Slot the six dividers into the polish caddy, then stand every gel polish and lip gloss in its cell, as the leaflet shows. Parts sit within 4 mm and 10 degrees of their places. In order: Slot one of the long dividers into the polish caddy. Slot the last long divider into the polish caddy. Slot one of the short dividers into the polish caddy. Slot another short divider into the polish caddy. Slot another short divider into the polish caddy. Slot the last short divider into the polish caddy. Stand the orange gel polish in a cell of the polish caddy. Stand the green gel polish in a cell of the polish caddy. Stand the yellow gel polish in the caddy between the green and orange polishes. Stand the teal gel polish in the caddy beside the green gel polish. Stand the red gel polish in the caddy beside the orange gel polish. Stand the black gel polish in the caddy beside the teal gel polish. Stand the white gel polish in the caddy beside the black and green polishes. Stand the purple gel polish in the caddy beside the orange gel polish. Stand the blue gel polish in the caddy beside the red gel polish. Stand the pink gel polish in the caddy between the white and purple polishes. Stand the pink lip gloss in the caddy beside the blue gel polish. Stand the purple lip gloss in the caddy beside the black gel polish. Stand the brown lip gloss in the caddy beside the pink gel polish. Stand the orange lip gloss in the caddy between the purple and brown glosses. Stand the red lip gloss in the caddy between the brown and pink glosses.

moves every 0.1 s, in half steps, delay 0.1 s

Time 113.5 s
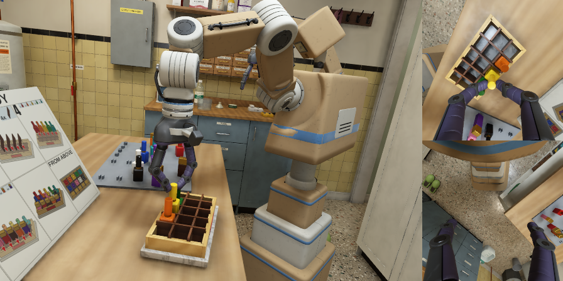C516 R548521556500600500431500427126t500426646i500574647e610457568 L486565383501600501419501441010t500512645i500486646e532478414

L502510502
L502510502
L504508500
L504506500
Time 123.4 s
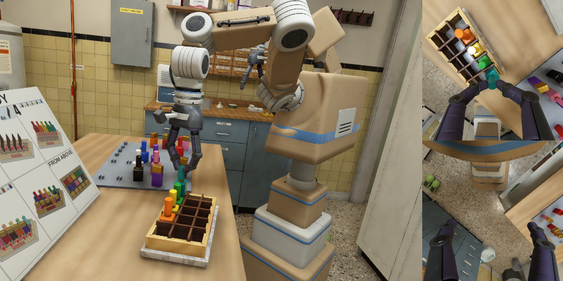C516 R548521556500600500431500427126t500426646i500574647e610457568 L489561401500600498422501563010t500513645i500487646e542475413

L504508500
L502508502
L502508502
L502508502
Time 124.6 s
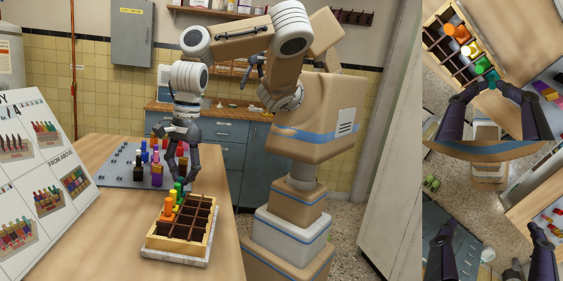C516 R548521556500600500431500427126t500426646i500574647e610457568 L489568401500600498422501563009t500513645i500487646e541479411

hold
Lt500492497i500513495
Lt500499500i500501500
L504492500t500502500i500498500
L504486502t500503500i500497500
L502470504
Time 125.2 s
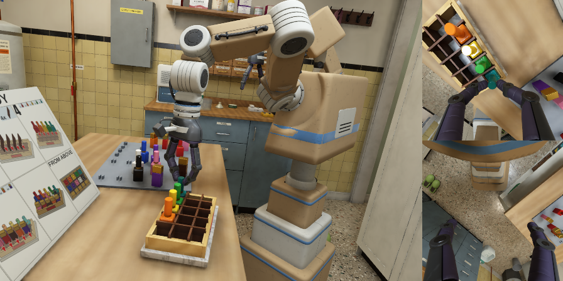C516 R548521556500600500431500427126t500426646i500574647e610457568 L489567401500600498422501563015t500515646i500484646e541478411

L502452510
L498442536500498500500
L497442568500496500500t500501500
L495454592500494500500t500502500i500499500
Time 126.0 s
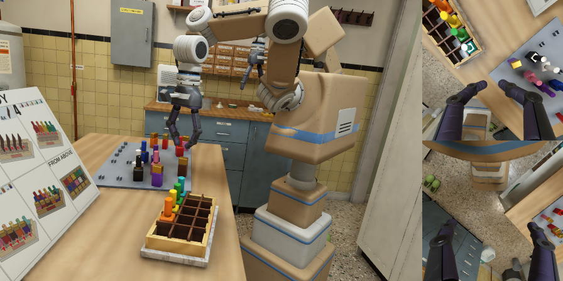C516 R548521556500600500431500427126t500426646i500574647e610458568 L486552430499600497418501557019t500519646i500482646e539470418

L494496614504492498500
L494498614504492498500
L492500614502492500500
L492504614504492500500
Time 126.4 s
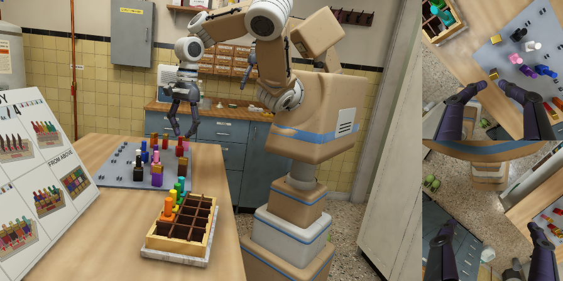C516 R548521556500600500431500427126t500426646i500574647e610457568 L484552450500600498415502553019t500519646i500482646e531469422

L494506614504492500500
L494508616504492500500
L493508612504492502500
L491510612504492502500e441500571
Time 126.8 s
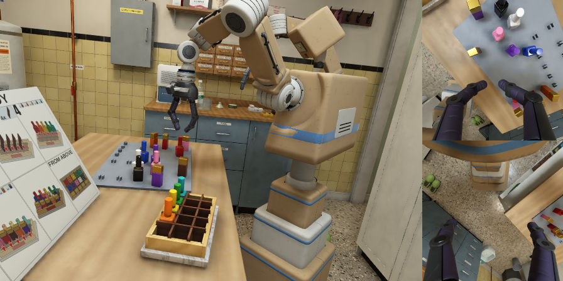C516 R548521556500600500431500427126t500426646i500574647e610457568 L481554476500600498412501548019t500519646i500482646e515467436

L493512606504494500500e443508571
L495516592504494500500e449514565
L497520574504494500500e455520553
L499522548e464520532
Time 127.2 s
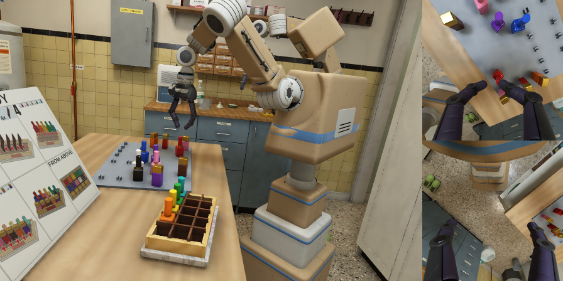C516 R548521556500600500431500427126t500426646i500574647e610457567 L480558495501600498410501544019t500519646i500482646e505469449

L498522528e476518520
hold
L502502502
hold
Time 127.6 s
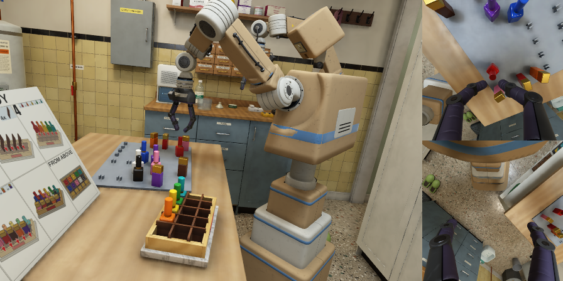C516 R548521556500600500431500427126t500426646i500574647e610458567 L479561499501600500410501543019t500519646i500482646e502471452

hold
L502510500t500503500i500497500
L502524500
L502530498500502502500
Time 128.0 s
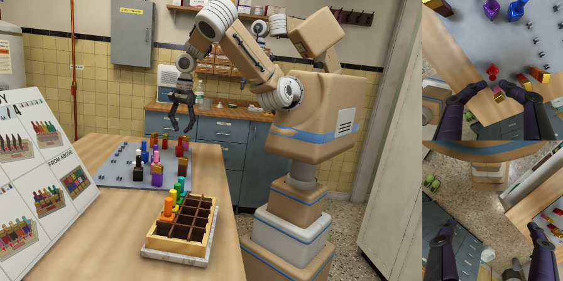C516 R548521556500600500431500427126t500426646i500574647e610458567 L479564498500600500410501543023t500521646i500481646e501472452

L502528498
L504522500
L504516500500500500500
hold
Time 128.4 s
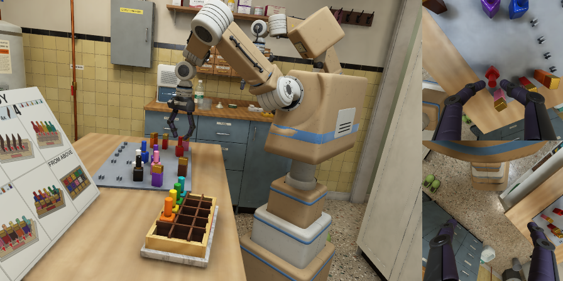C516 R548521556500600500431500427126t500426646i500574647e610458567 L479569498500600500410500544025t500521646i500479646e499474453

L502500500
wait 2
L504498500t500496500i500504500
L504500500
Lt500496500
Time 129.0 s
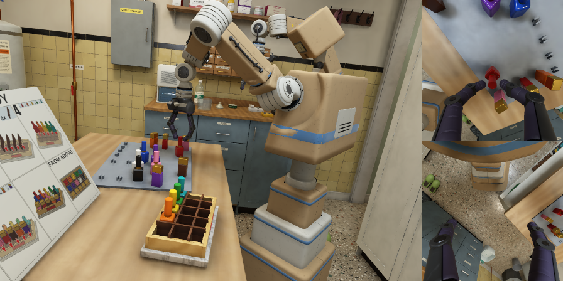C516 R548521556500600500431500427126t500426646i500574647e610458567 L479570498500600500410500544020t500519646i500482646e499475453

L502500500t500496500i500504500
L502498500t500496500i500504500
L502492500t500496500i500504500
L504478496t500498500i500499500
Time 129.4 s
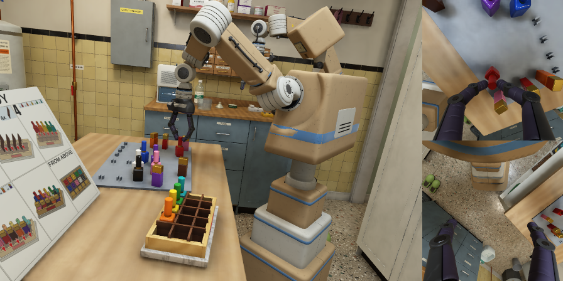C516 R548521556500600500431500427126t500426646i500574647e610458567 L479570498500600500410500544013t500515646i500485647e499475453

L504462490t500495498i500508497
L506450466500504500500t500489495i500517492
L503446436500506500500t500485493i500524488
L505452412500508500500i500523489
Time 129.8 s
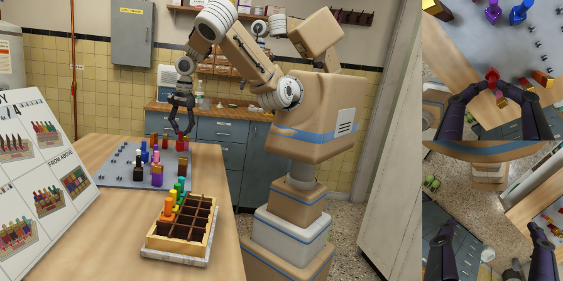C516 R548521556500600500431500427126t500426646i500574647e610458567 L479562492500600500411500546010t500513645i500486646e504472445

L505458398498510500500e547502421
L507464392498512500500i500522490e561486435
L507468390498512500500e571478447
L507470390498510500500
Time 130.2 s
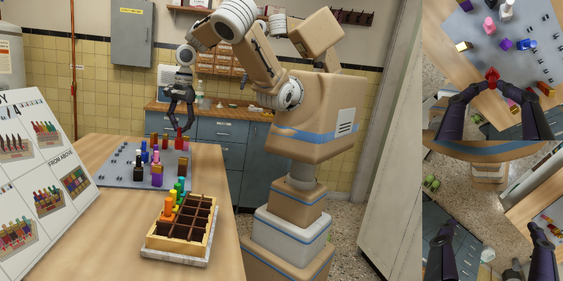C516 R548521556500600500431500427126t500426646i500574647e610457568 L480555470500600501415499553010t500513645i500487645e516471430

L507472388496510500500
L504472384496510500500
L504474386498510500500
L506476384498512500500
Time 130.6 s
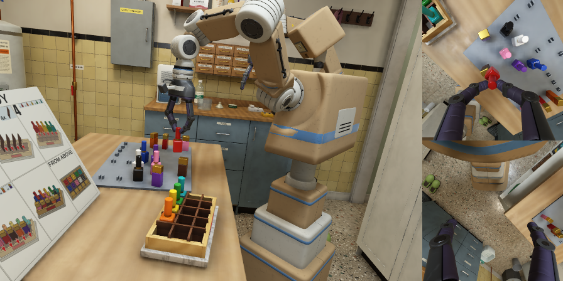C516 R548521556500600500431500427126t500426646i500574647e610457568 L481550448500600501419499559010t500513645i500487645e529471421

L506478384496512500500
L507478388496510502500
L505480388498510502500
L506480384498512500500
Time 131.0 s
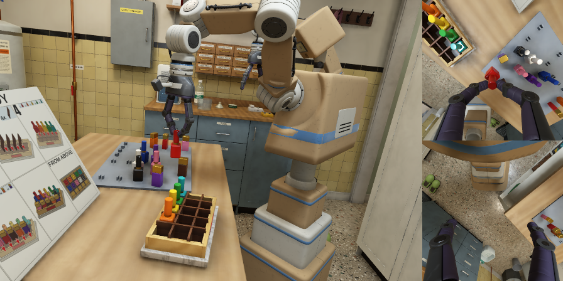C516 R548521556500600500431500427126t500426646i500574647e610457568 L482546425500600501424499565010t500513645i500487645e537470419

L506482384496512500500
L506484382496510500500
L504486386496510502500
L504488386496512502500
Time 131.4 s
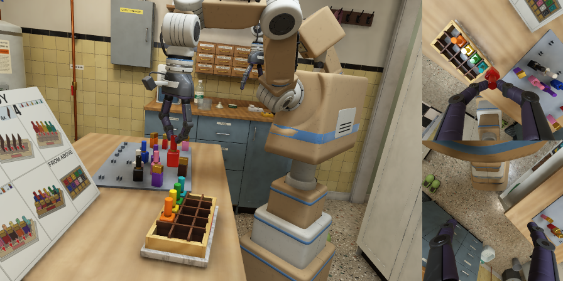C516 R548521556500600500431500427126t500426646i500574647e610457568 L483544401500600501429499571010t500513645i500487645e535468421

L504490384498512500500
L504494386498510500500
L504498384496510500500
L507512390494512502500
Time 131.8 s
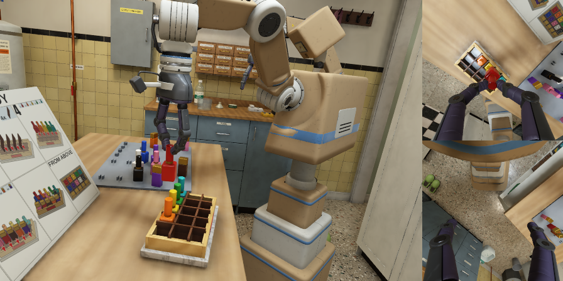C516 R548521556500600500431500427126t500426646i500574647e610457568 L484544378500600502435499576010t500513645i500487645e522474422

L507528408496510502500
L505546442496506500500
L504556476e502530478
L502548496
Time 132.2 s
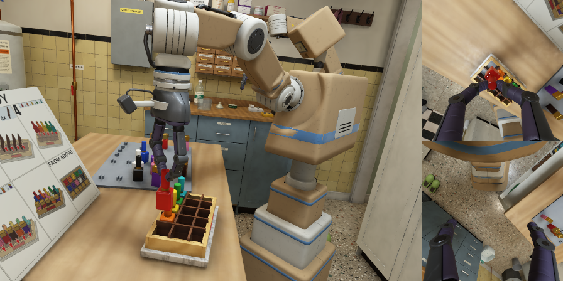C516 R548521555500600500431500427126t500426646i500574647e610457568 L484551366500600501438499579010t500513645i500487645e517483419

L502532502498500502500
L502514502
hold
L504498500
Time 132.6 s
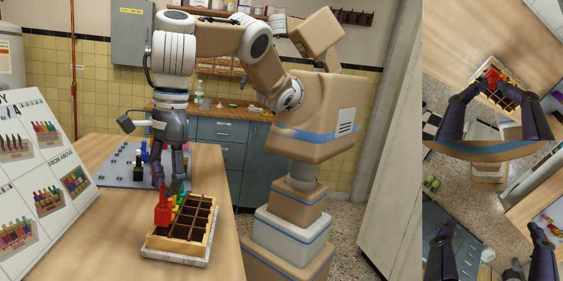C516 R548521556500600500431500427126t500426646i500574647e610457568 L484558365500600500438500579010t500513645i500487645e519485416

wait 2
L504500502
L504502502
L504506502
L504508500
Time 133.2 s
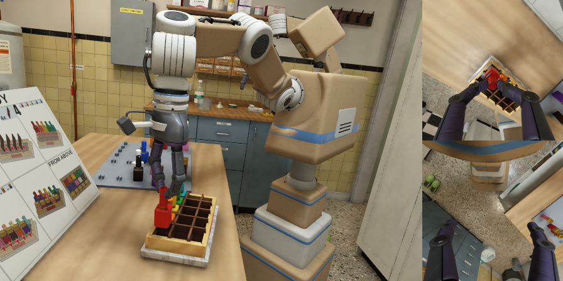C516 R548521556500600500431500427126t500426646i500574647e610457568 L484558365500600500438500579010t500513645i500487645e520485416

L504508502
L506508502
L506508504t500485493i500521491
L506508502
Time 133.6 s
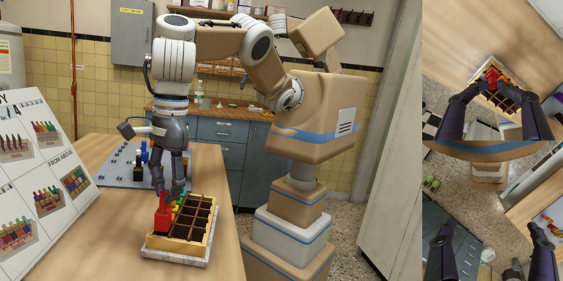C516 R548521556500600500431500427126t500426646i500574647e610457568 L485561366500600500438500579010t500513645i500487645e520485415

L504508502
L504508500
L502508500
L502508502
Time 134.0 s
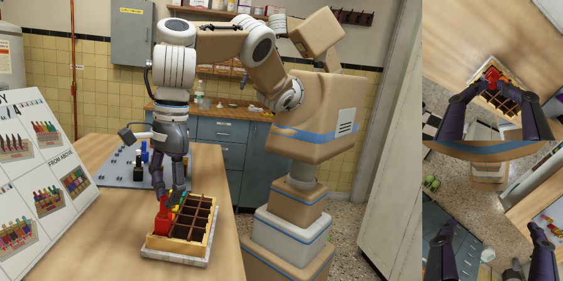C516 R548521556500600500431500427126t500426646i500574647e610457568 L485563366500600500438500579010t500513645i500487646e521486414

L504510502
L504510502
L504508500
L504508502
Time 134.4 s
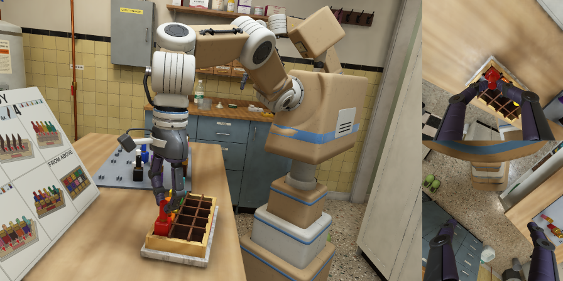C516 R548521556500600500431500427126t500426646i500574647e610457568 L485566366500600500438500579010t500513645i500487646e521487413

L504508502
L504508500
L504506500
L502502502
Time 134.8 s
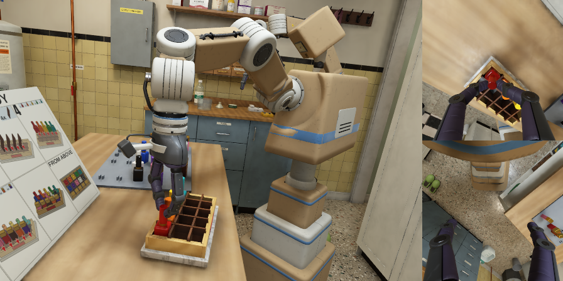C516 R548521556500600500431500427126t500426646i500574647e610457568 L485568365500600500438500579010t500513645i500487646e521488413

hold
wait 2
Lt500492496i500512495
L504496500t500499500i500501500
L504494500t500502500i500498500
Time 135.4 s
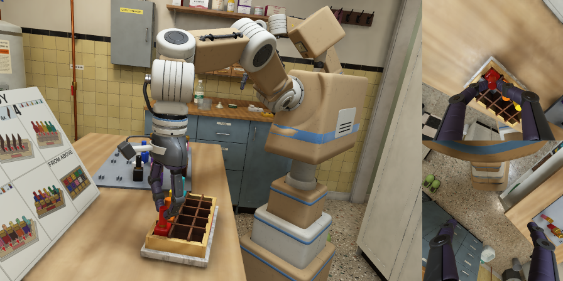C516 R548521556500600500431500427126t500426646i500574647e610457568 L485568366500600500438500579010t500514645i500486646e521488413

L504488500t500502500i500497500
L502468504
L500448512
L490436536t500501500
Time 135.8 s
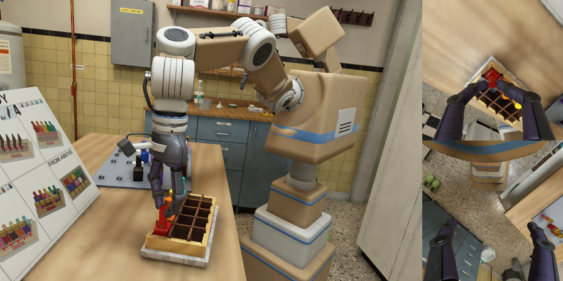C516 R548521556500600500431500427126t500426646i500574647e610457568 L484564366500600500438500579015t500516645i500483646e521485415

L479440566500498500500t500502500
L469454590i500499500
L463470602
L461482609t500501501i500499501
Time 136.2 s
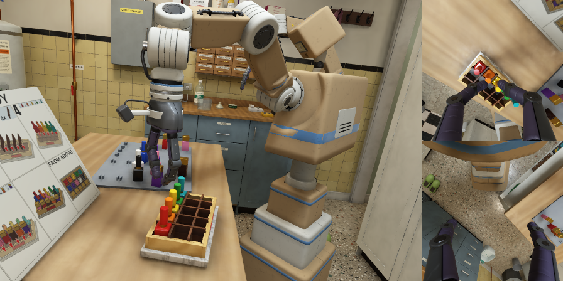C516 R548521556500600500431500427126t500426646i500574647e610457568 L479554380500600499438501578018t500518645i500483646e523475421

L461492611502498500500e494490512
L461498611
L461500609
L459504609
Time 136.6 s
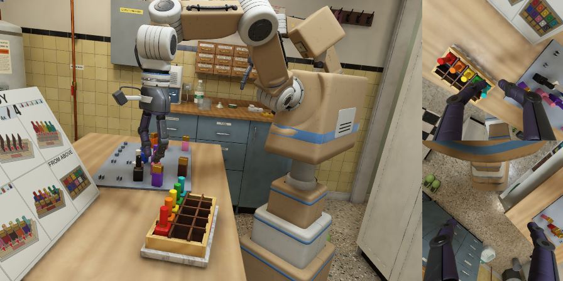C516 R548521556500600500431500427126t500426646i500574647e610457568 L470553402500600499437501578020t500518646i500482647e522473423

L461506609502498500500
L461510605
L463514602
L469518590
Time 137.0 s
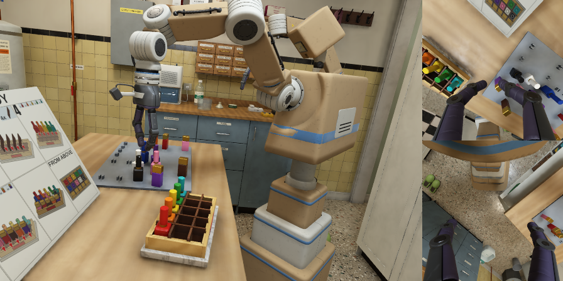C516 R548521556500600500431500427126t500426646i500574647e610457568 L460555424500600499436501577020t500518646i500482647e515473429

L475520570
L485524546
L492524526
L500514510502498502500
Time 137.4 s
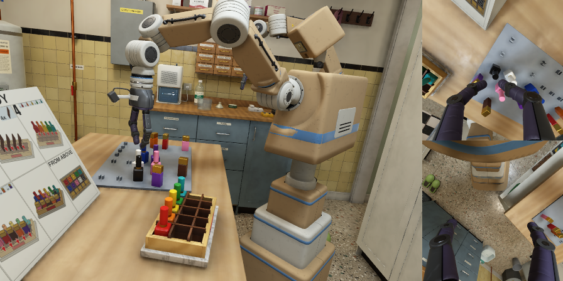C516 R548521556500600500431500427126t500426646i500574647e610457568 L455560437501600499436501577020t500518646i500482647e509476431

hold
hold
hold
L504510498500496500500t500503500i500497500
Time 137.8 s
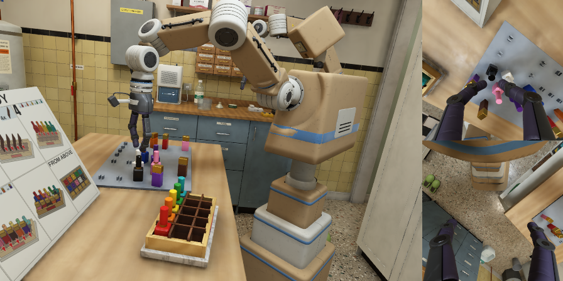C516 R548521556500600500431500427126t500426646i500574647e610457568 L455561438500600500436500576020t500518646i500482647e509477431

L504522498500494500500
L504528498502492500500
L506526498502494500500
L506522500
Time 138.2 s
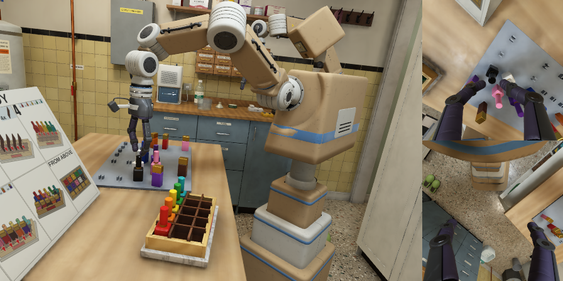C516 R548521556500600500431500427126t500426646i500574647e610457568 L455566437500600501432500574025t500521646i500479647e508480429

L504516500
hold
hold
hold
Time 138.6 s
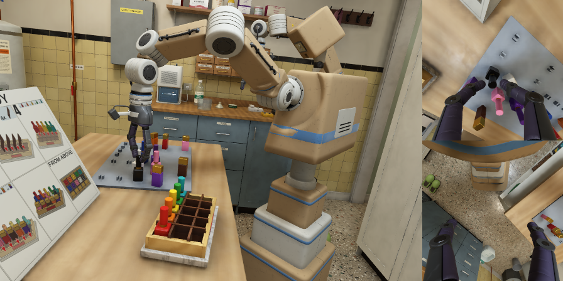C516 R548521556500600500431500427126t500426646i500574647e610457568 L455570437500600501432500573025t500521646i500479647e508481428

L504498500t500494500i500506500
hold
L504500500t500494500i500506500
Lt500494500i500506500
Lt500494500i500506500
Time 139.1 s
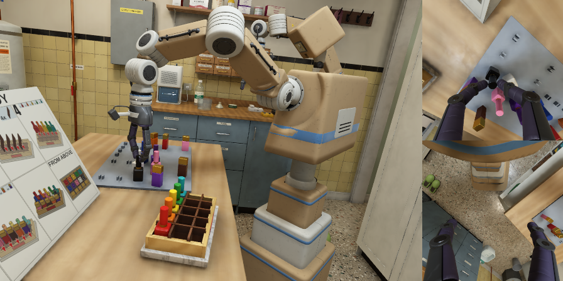C516 R548521556500600500431500427126t500426646i500574647e610457568 L455570437500600500432500573014t500515646i500485647e508482428

L504494500t500496499i500505498
L504480500t500491495i500514493
L504464500t500485492i500523488
L508440496t500484492i500525488
